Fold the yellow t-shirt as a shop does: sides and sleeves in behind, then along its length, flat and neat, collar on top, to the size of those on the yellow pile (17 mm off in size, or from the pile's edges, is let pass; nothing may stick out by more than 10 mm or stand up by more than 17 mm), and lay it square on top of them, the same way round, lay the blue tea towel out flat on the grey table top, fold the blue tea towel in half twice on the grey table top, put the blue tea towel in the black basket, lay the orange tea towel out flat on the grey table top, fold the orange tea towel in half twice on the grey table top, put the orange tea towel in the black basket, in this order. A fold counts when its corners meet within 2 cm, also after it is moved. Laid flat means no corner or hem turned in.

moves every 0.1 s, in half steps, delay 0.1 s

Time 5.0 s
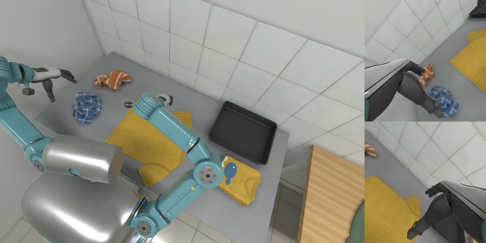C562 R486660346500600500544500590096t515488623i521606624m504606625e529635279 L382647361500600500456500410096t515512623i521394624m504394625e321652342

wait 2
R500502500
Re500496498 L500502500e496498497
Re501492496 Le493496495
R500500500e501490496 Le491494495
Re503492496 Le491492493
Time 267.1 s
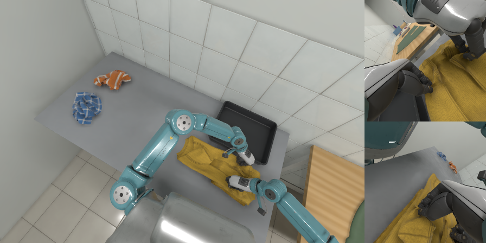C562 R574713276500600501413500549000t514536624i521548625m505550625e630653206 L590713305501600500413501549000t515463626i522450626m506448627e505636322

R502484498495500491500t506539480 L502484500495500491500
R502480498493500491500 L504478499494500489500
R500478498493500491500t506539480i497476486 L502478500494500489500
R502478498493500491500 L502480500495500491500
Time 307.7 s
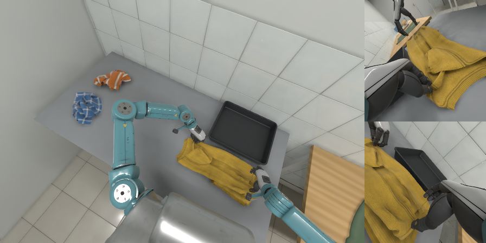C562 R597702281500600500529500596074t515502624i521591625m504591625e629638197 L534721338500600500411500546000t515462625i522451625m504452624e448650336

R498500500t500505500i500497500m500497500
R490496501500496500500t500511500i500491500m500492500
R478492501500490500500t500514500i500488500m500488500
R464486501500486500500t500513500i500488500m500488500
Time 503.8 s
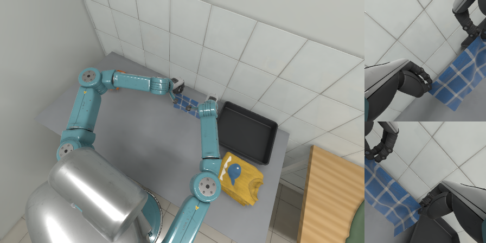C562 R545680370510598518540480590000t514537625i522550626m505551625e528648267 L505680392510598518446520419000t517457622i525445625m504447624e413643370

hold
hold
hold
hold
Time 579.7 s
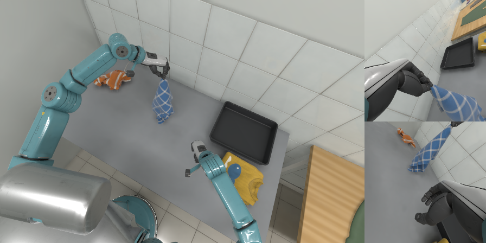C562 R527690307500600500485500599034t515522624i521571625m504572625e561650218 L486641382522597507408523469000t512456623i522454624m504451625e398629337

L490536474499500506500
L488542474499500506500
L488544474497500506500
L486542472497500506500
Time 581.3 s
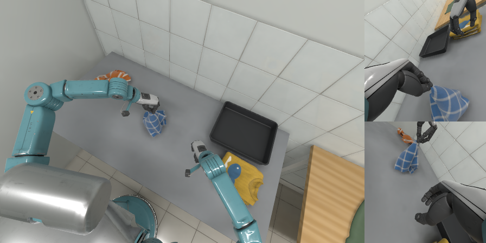C562 R527690307500600500485500599034t515522624i521571625m504572625e561650218 L474676357505600502405506468000t512456623i522454624m504451625e376638343

L485542467497500506500
L484540469499500506500
L484542469499500506500
L485544467497500506500
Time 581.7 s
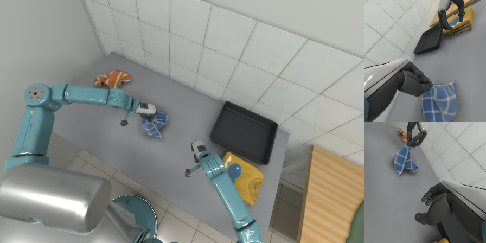C562 R527690307500600500485500599034t515522624i521571625m504572625e561650218 L470687349501600501405501468000t512455623i522454624m504451625e374641344

L487544468497500506500e494506501
L486544470
L486544470497500506500
L484544469497500506500
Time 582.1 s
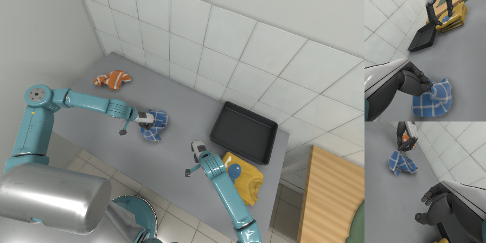C562 R527690307500600500485500599034t515522624i521571625m504572625e561650218 L467696342498600499405498468000t512455623i522454624m504451625e372643344

L486544470499500506500
L486544470499500506500
L485544467497500506500
L485542467497500506500
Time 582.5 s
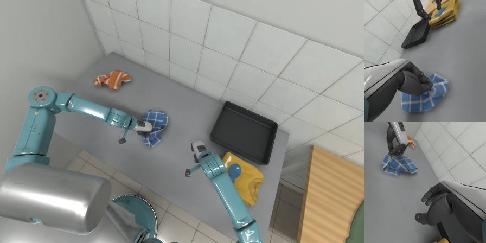C562 R527690307500600500485500599034t515522624i521571625m504572625e561650218 L463706336493600498406493468000t512455623i522454624m504451625e373646344

L485538467
L485536467499500504500e504508501
L484530469499500506500
L484524469
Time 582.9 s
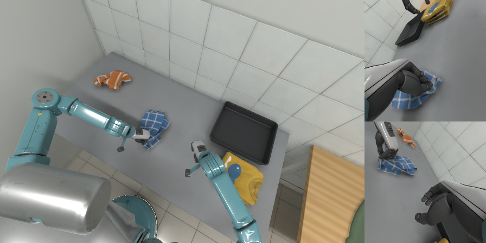C562 R527690307500600500485500599034t515522624i521571625m504572625e561650218 L460714329490599497406489468000t512455623i522454624m504451625e373650345

L486522472497500504500
L489518476
L492512483
L494508487500500502500
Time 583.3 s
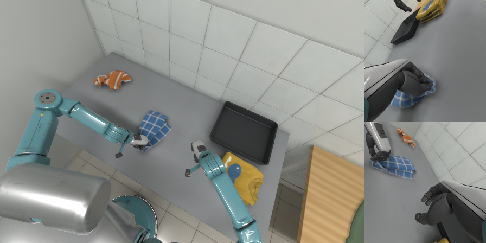C562 R527690307500600500485500599034t515522624i521571625m504572625e561650218 L457718323488599496406487468000t512455623i522454624m504451625e374652345

L495506491
L497504493
hold
hold
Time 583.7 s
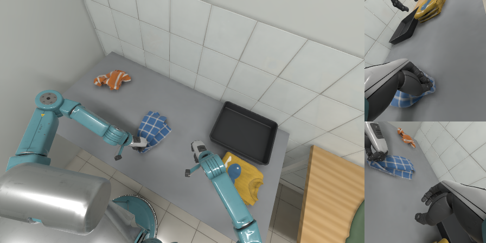C562 R527690307500600500485500599034t515522624i521571625m504572625e561650218 L456719321487599496406486468000t512455623i522454624m504451625e374652345

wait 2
Lt505481491i497514493m501506496
Lt504496497i499501498m500495499
Lt503516501i501483501m500485500
Lt503523502i500479501m500481500
Lt505526503i500478501m500486501
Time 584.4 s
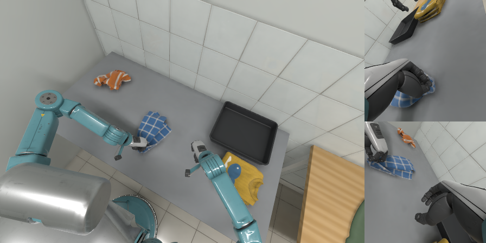C562 R527690307500600500485500599034t515522624i521571625m504572625e561650218 L456719321487599496406486468000t512460622i522447625m504442624e374652345

Lt502514501i498485500m500491501
Lt500504500i499494500
hold
Lm500499500
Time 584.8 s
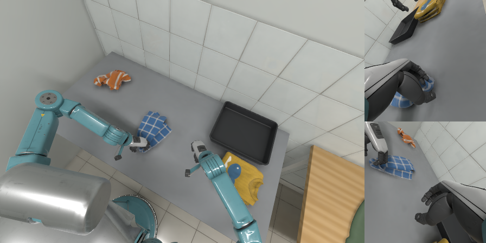C562 R527690307500600500485500599034t515522624i521571625m504572625e561650218 L456719321487599496406486468034t515478624i521429625m504430626e374652345

Lt500499500
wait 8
L500496500
L500492500
L500488500
L500486500
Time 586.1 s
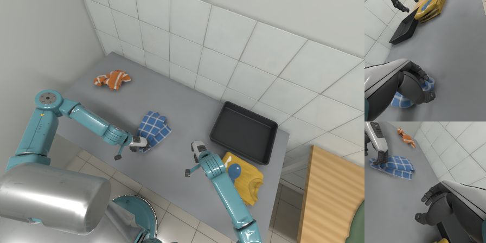C562 R527690307500600500485500599034t515522624i521571625m504572625e561650218 L456718321487599496406486468033t515478624i521429625m504429625e374652345

L500488500
hold
hold
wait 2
L500494500
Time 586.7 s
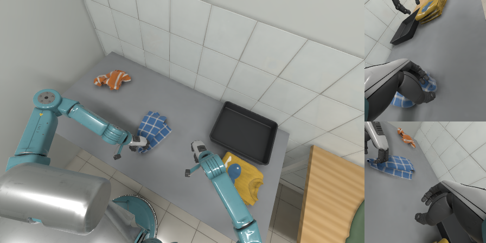C562 R527690307500600500485500599034t515522624i521571625m504572625e561650218 L456716321487599496406486468033t515478624i521429625m504429625e373651345

L502486500
L504470503500500498500
L508458503501500496500
L513456506501498494500
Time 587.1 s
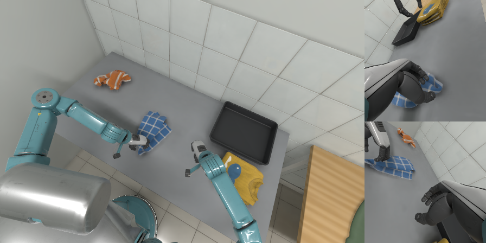C562 R527690307500600500485500599034t515522624i521571625m504572625e561650218 L457712322488599496406487468033t515478624i521429625m504429625e373649345

L520462513503496494500e508476497
L533470523503494496500e518478499
L544474533501494496500
L552478542501494496500
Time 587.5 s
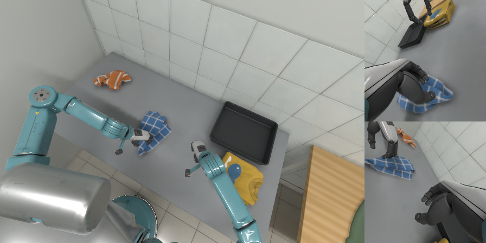C562 R527690307500600500485500599034t515522624i521571625m504572625e561650218 L463704325491600497407491465033t515478624i521429625m504429625e375644344

L555486549501494496500
L553492550503492496500
L550496548503492496500
L547504549503492496500e537504497
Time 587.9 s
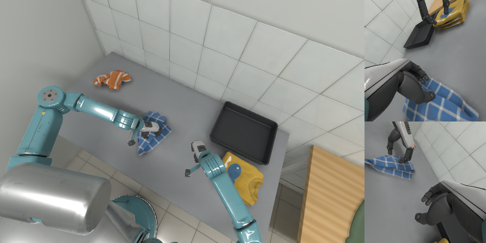C562 R527690307500600500485500599034t515522624i521571625m504572625e561650218 L474701336494600497409493460033t515478624i521429625m504429625e382644344

L547512551503492496500e537508497
L545518551503492496500e537514497
L542524547503492496500e535520497
L533530539503494496500e529522496
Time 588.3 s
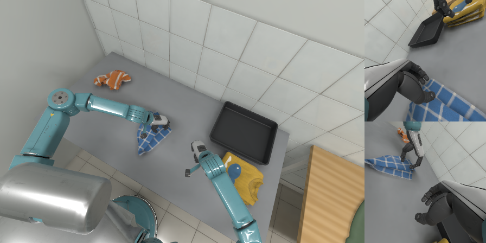C562 R527690307500600500485500599034t515522624i521571625m504572625e561650218 L484704346496600498411496455033t515478624i521429625m504429625e390646344

L522538532500494498500
L513544522
L508548515
L505536509
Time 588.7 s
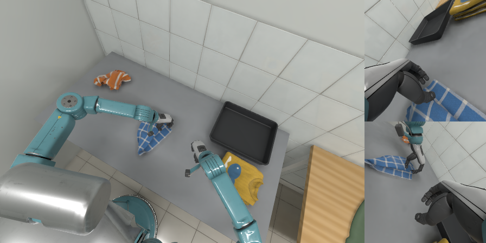C562 R527690307500600500485500599034t515522624i521571625m504572625e561650218 L488711352497600498412496452033t515477624i521429625m504429625e396652343

L501522504
L500510502
L500504500
hold
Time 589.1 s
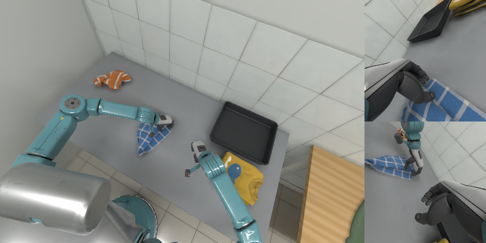C562 R527690307500600500485500599034t515522624i521571625m504572625e561650218 L489717353497600498412497452033t515477624i521429625m504429625e397655343

hold
L502512500
L502526498502500500500
L502534498
L504530499
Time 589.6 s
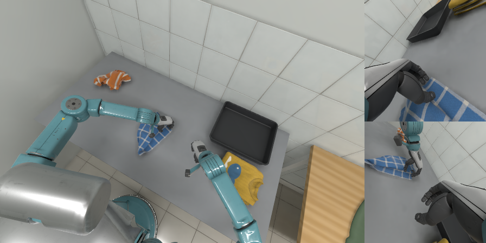C562 R527690307500600500485500599034t515522624i521571625m504572625e561650218 L489719353497600498412497452033t515477624i521429625m504429625e397657343

L502518498500500498500
hold
L500500500
hold
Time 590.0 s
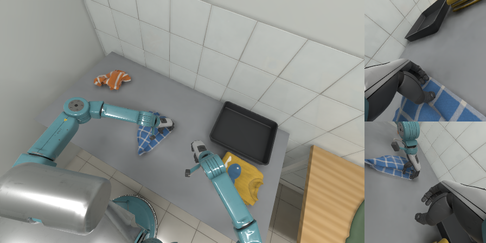C562 R527690307500600500485500599034t515522624i521571625m504572625e561650218 L489723353498600499412498452033t515477624i521429625m504429625e397659343

hold
L500504500
L500506500
L500508500
L500508500
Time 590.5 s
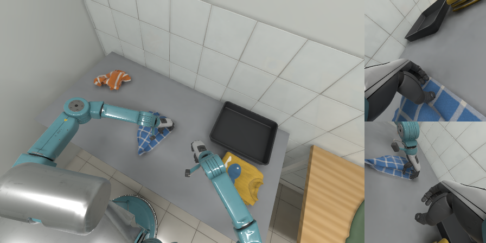C562 R527690307500600500485500599034t515522624i521571625m504572625e561650218 L490724353498600499412498452033t515477624i521429625m504430625e398660343

L498510500m500499500
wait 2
Lt500496500i500503500m500504500
hold
L496510497t500496500
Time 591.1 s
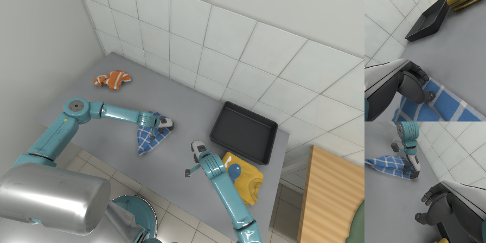C562 R527690307500600500485500599034t515522624i521571625m504572625e561650218 L490724353499600500412499452030t515476624i521430625m504432625e397660343

L494510497t500496500i500503500m500504500
L492508497i500503501m500504501
L492510497t500497501
Lt500497500i500503500m500504500
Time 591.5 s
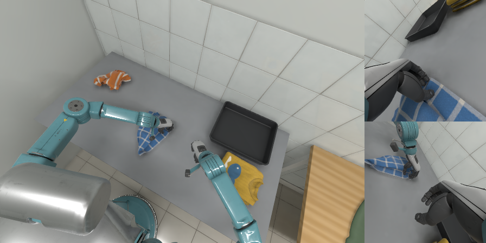C562 R527690307500600500485500599034t515522624i521571625m504572625e561650218 L489724353499600500412499452022t515472624i521434625m504437625e397660343

L494510497t500496500i500505500m500505500
Lt500495500i500505500m500505500
L492510499i500504500m500504500
L492510499t500495500i500505500m500505500
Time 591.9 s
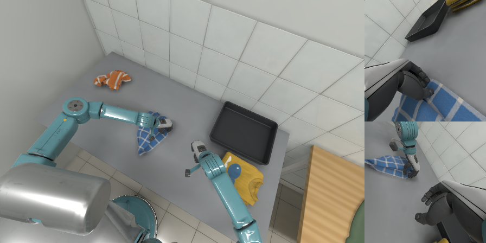C562 R527690307500600500485500599034t515522624i521571625m504572625e561650218 L489724352499600499412499452012t515468625i521439625m504442625e396660343

Lt500495500i500505500m500505500
L494510499t499495499m500504500
Lt500495500i500504500m500505500
Lt500495500i500504500m500504500
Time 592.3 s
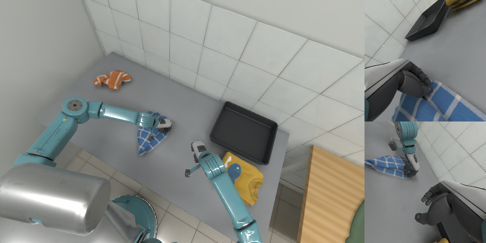C562 R527690307500600500485500599034t515522624i521571625m504572625e561650218 L488724352499600499412499452002t515463624i521444625m504447625e396660343

Lt500495500i500504500m500505500
Lt500498499i500505500m500501500
Li500506500
Lt500490497i500504498m500503498
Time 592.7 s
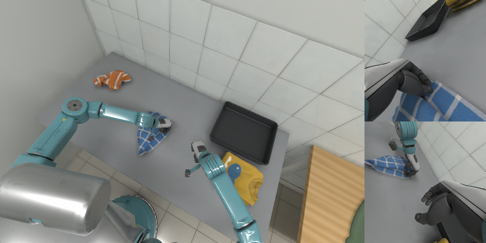C562 R527690307500600500485500599034t515522624i521571625m504572625e561650218 L488724352499600499412499452001t515464626i521447626m504449626e396660343

Lt502478493i499510495m501507497
Lt503468487i499515492m501510495
Lt503465485i499517491m501511495
L498510500
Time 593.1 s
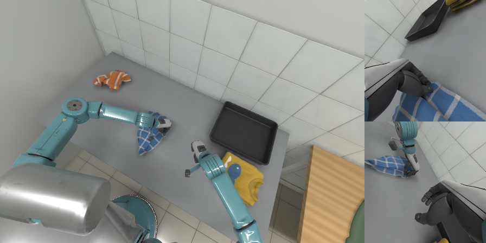C562 R527690307500600500485500599034t515522624i521571625m504572625e561650218 L488724352499600499412498452000t514463625i518448626m504450625e396660343

hold
L500500500500500500500
L500498500
L498494500500500502500i500521490
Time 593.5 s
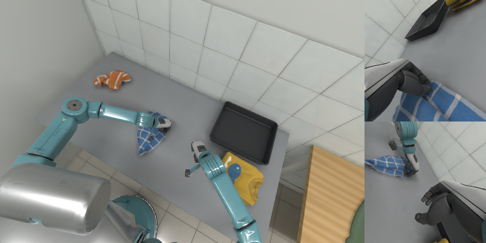C562 R527690307500600500485500599034t515522624i521571625m504572625e561650218 L488724352499600499412498452000t515461625i519446626m502451626e396660343

L496482499
L498470500
L498470502
L498474502t502468485m502508495
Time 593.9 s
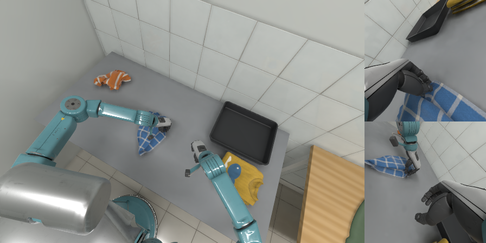C562 R527690307500600500485500599034t515522624i521571625m504572625e561650218 L487719352498600499412498452000t517460625i521446626m503453625e395658343

L498484500
L500492500
hold
hold
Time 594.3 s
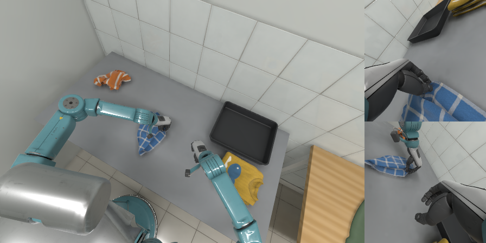C562 R527690307500600500485500599034t515522624i521571625m504572625e561650218 L487716352498600499412498452000t517460625i521446626m502453624e395656343

L498498500
L496492499
L494484499500502500500
L492476497
L486464496500502498500
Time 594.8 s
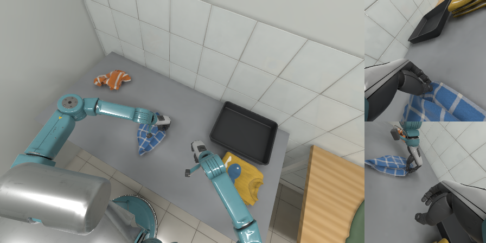C562 R527690307500600500485500599034t515522624i521571625m504572625e561650218 L486715352498600499412498452000t517460625i521446626m502453624e394655344

L481454495e471474504
L474450496500502498500e469468504
L470450496e463472503
L466452497500504498500e464474501
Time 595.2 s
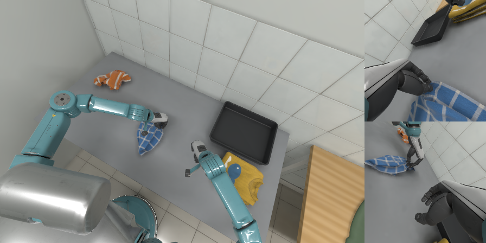C562 R527690307500600500485500599034t515522624i521571625m504572625e561650218 L483706351499600500411499453000t517460625i521446626m502453624e389650344

L462456498
L458462498500504500500
L455466501
L451466505498504500500
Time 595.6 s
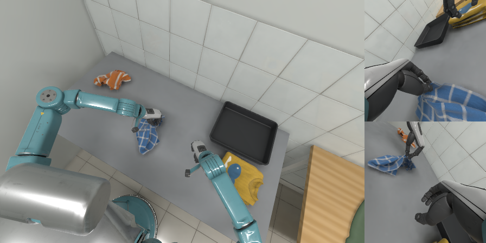C562 R527690307500600500485500599034t515522624i521571625m504572625e561650218 L474696351500600500410500456000t517460625i521446626m502453624e379645344

L445468506
L440472507500504500500
L438474509
L438480509500504502500
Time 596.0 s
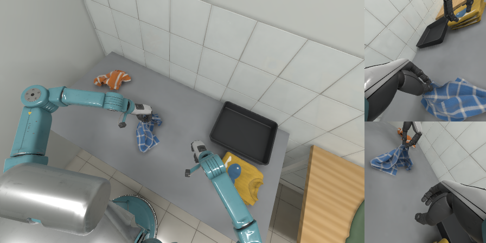C562 R527690307500600500485500599034t515522624i521571625m504572625e561650218 L463689352501600500409501458000t517460625i521446626m502453624e367643343

L440486509e444494486
L442494510500504502500
L442498510500504500500
L444504512498504500500
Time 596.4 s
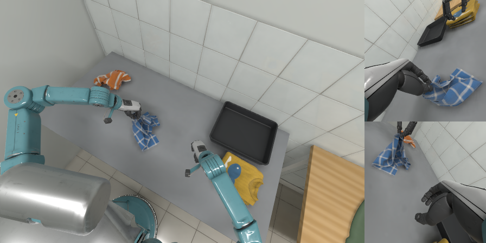C562 R527690307500600500485500599034t515522624i521571625m504572625e561650218 L451686354500600500408500460000t517460625i521446626m502453624e355643340

L444508512498504500500
L444512512500506500500
L444516512
L446522512500504502500
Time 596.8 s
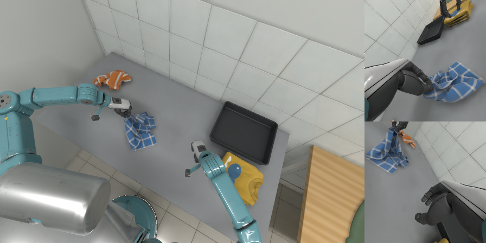C562 R527690307500600500485500599034t515522624i521571625m504572625e561650218 L439687356501600500407501463000t517460625i521446626m502453624e343646336

L446524512500504502500
L450528511500504502500
L454526511500504500500
L464524509500504500500
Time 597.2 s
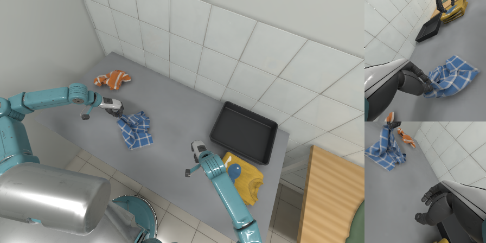C562 R527690307500600500485500599034t515522624i521571625m504572625e561650218 L426693359500600500406500466000t517460625i521446626m502453624e334650331

L473520508
L483514506
L492508503
hold
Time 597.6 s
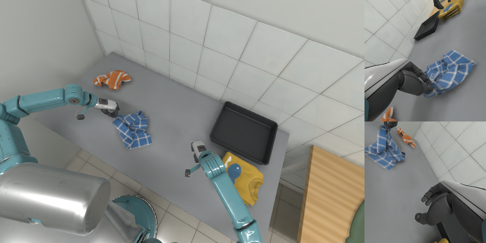C562 R527690307500600500485500599034t515522624i521571625m504572625e561650218 L420697360500600500405500468000t517460625i521446626m502454624e330652328

hold
hold
hold
hold
R496502501500498500500t500502500i500498500e503510508 Le502512502
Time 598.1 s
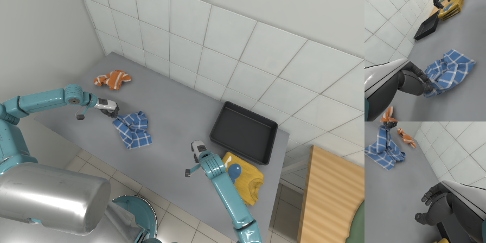C562 R527690307500600500485500599034t515522624i521571625m504572625e561650218 L420697360500600500405500468000t517460625i521446626m502454624e330653328

R489502506498496500500t500506499i500496499m500498500
R476504513498490500500t500502500i500499500m500499500
R461504518500484500500t500499500i500501500 L498496500500502500500
R446512522500480500500
